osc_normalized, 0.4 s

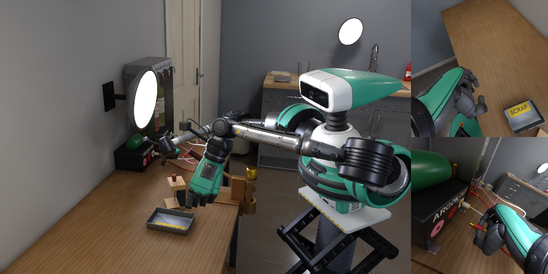R 526 -561 30, 11 -33 -94, -51 -83 23, 0, tips 18 36 105, 19 57 107, 7 45 63, -11 43 56, -22 42 51. L 586 83 228, 9 -48 -87, -52 -77 37, 12, tips 18 -27 106, 18 -66 108, 6 -43 74, -10 -40 66, -21 -39 59. Base. Camera 813 839 720, -31 -88 -37, -95 32 2

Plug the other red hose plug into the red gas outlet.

[-0.010, -0.014, -0.003, -0.014, 0.013, -0.022, 0.99, -0.009, -0.075, 0.063, -0.017, 0.066, 0.063, 0.000, 0.003, -0.007, 0.002, 0.001, -0.008, -0.004, 0.005, -0.007, 0.000, 0.000, 0.000, 0.000, 0.000, 0.000, 0.74, 0.000, 0.000, 0.000, 0.000, 0.000, 0.000, 0.000, 0.000, 0.000, 0.000, 0.000, 0.000, 0.000, 0.000, 0.000, 0.000, 0.000, 0.000]
